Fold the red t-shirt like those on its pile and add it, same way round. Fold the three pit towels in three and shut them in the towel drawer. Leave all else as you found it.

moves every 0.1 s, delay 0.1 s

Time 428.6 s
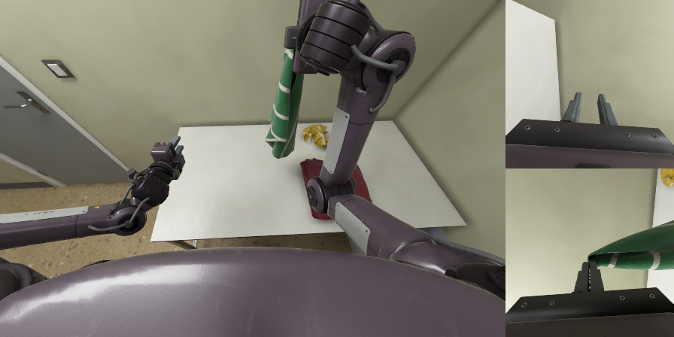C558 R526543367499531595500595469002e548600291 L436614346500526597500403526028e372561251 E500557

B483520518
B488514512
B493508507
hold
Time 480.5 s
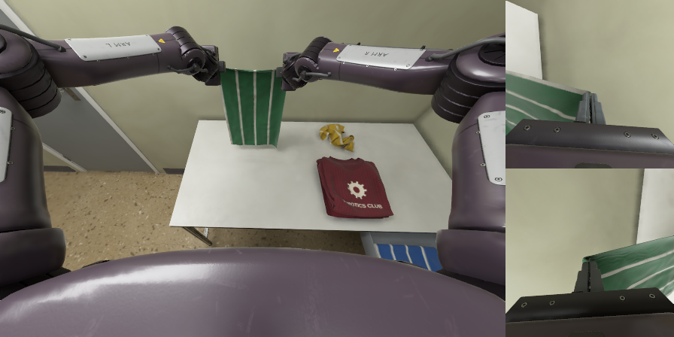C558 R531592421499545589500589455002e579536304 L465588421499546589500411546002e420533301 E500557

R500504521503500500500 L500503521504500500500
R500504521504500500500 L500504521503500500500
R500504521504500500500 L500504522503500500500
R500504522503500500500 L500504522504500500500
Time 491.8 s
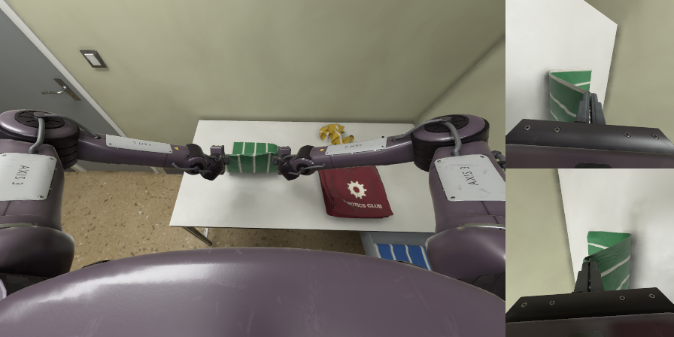C558 R531661367499566575501575434002e592563300 L465657364499566575499425566002e405559297 E500557

R500514484499500500500 L500515482499500500500e496513496
R499514483498500500500 L499514483498500500500
R500514483e500512497 L500514483
R501515483499500500500e503515494 L500515483499500500500e499511497
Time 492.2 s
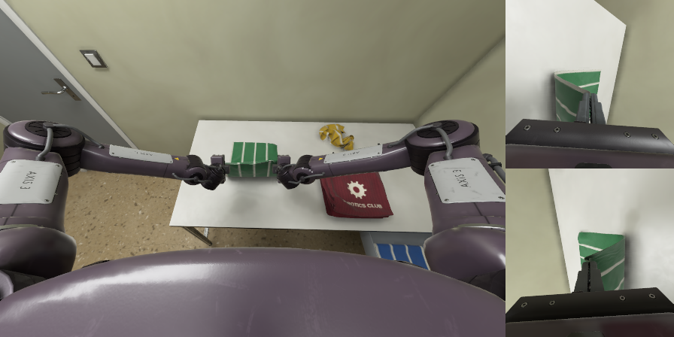C558 R531669359499568573501573432002e592567299 L465665356499568573499427568002e404565295 E500557

R501515483499500500500 L500515483498500500500e497515494
R501514484498501500500 L500514483e499512496
R500514483 L500514483499500500500e502509499
R500514484499500500500 L500515483499500500500e500511497
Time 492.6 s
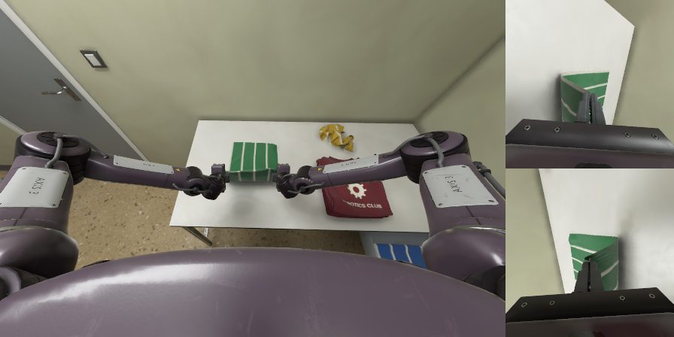C558 R532675353500570572500572430002e592571298 L465671350499570572499428570002e403569294 E500557

R500514484498500500500e499512496 L500515483498500500500e498514494
R500514484498500500500e502515493 L500514483e500511496
R500514483e500512495 L500514483499501500500e502509498
R501514484499500500500e498510497 L500515483498501500500e501511496
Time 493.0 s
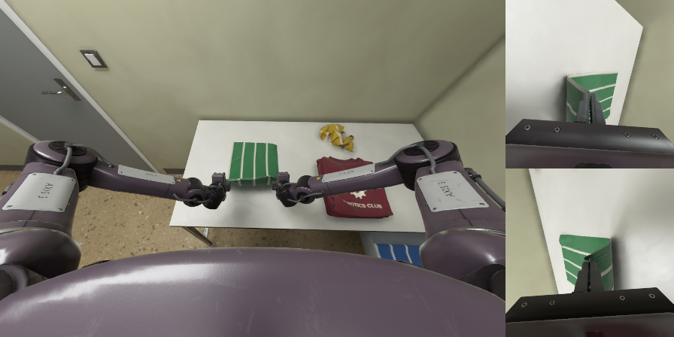C558 R532682346500571570500570429002e592577296 L465679342499571570500430571002e404575292 E500557

R500514484498500500500e500511495 L500515483e500514494
R500514484e501513493 L500515483498500500500e501513495
R500513484499500500500e500512495 L500515483e501513494
R500513484498500500500 L500514483499500500500e500514493
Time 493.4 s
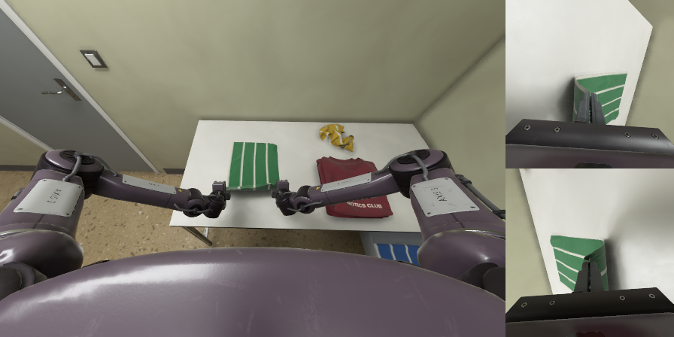C558 R532689339500573568500568427002e592582293 L466686335500573568500432573002e404580290 E500557

R500514484 L500515482498500500500e501513494
R500514484498500500500e498511495 L500515483e501513493
R500513484e501513491 L500515483499500500500e501514492
R501513484499500500500 L500514483498500500500e502512493
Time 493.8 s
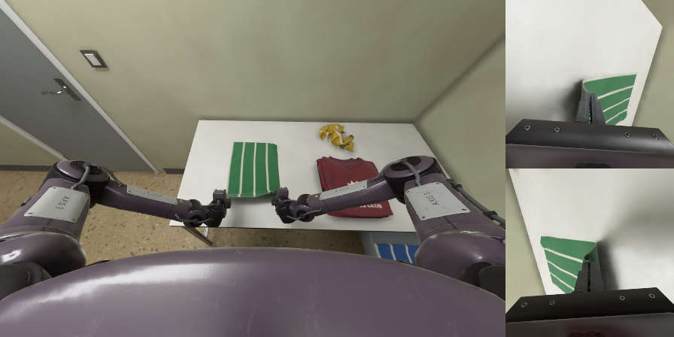C558 R532695332500575566500566425002e591586291 L466692328500575566500434575002e404586287 E500557

R500513484498500501500 L500514483e502512493
R500512484e500511493 L500515484498500500500e501514491
R500512484498500500500e502513490 L500516483e502514491
R501512484e500511492 L500515483498500500500e502513491
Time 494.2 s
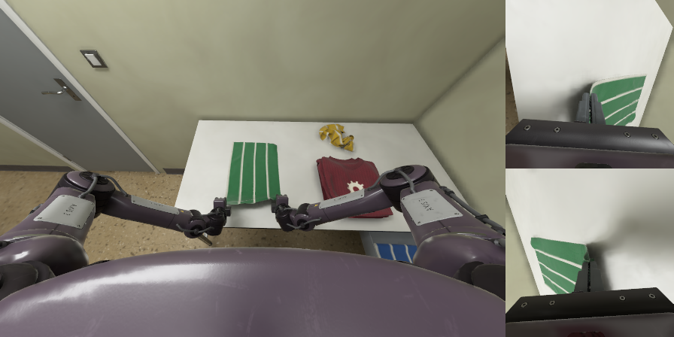C558 R532700326500577564500564423002e591589289 L466698322499577564500436577002e405590284 E500557

R500512484498500500500 L500515482498500500500e501513489
R500512484e499510493 L500514483498500500500
R500511485498500500500e501511490 L500513484
R501506490e501507493 L500508490499500500500
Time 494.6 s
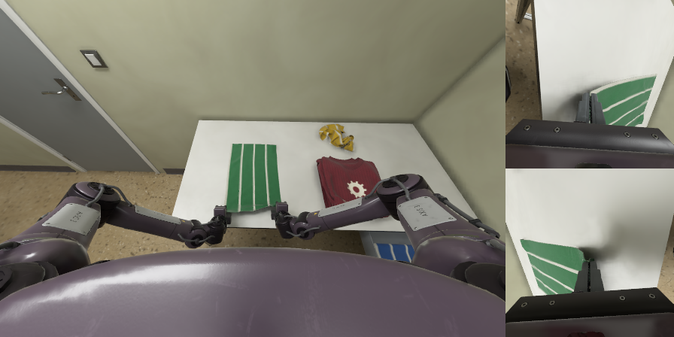C558 R532706320500578562500562422002e591594286 L466705315500578562500438578002e406595281 E500557

Re500502498 L500503496
hold
hold
hold
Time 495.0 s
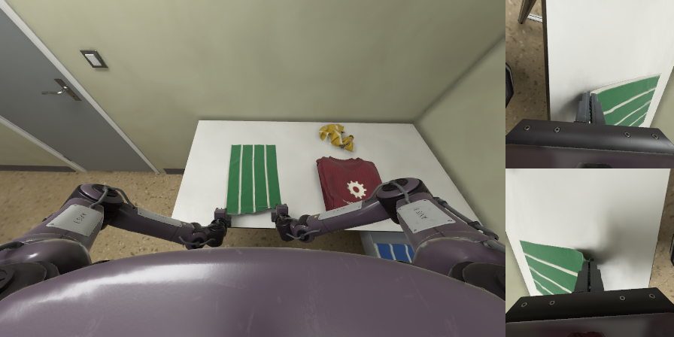C558 R532707319500579562500562421002e591596285 L466707313500579562500438579002e407597280 E500557

hold
R500500499499500500500
R500501499495500500500
R500501499489500500500
R500500499487500500500 L500500499
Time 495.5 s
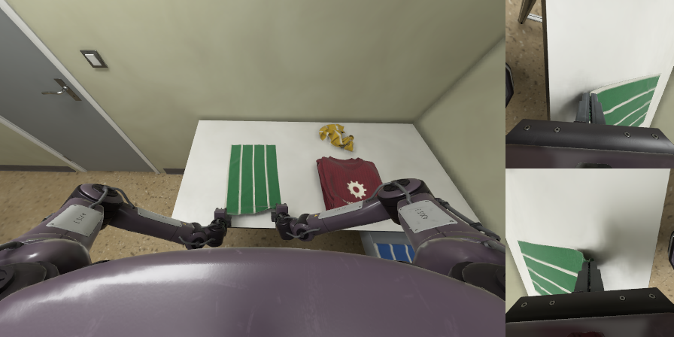C558 R532707319500582557500557418002e593596283 L466707313500579562500438579002e407597280 E500557

R500500499487500500500
R500501498486499500500
R500500499486499500500 L500500498
R500500499486500500500
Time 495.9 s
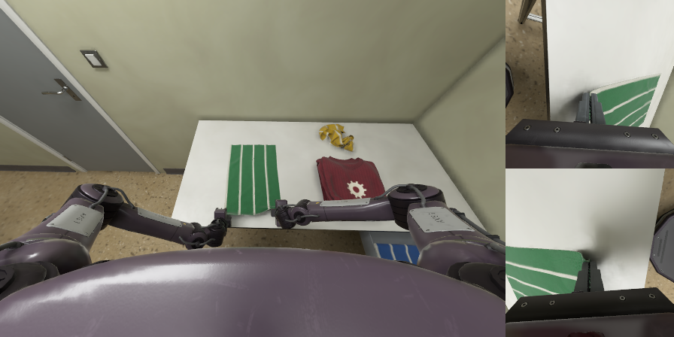C558 R532708319499592539501539408002e595596281 L466707313499579562500438579002e407597280 E500557

R500501498487500499500
R500501498487500499500 L500501499
R500502498487500500500
R501504499486500500500 L500501498
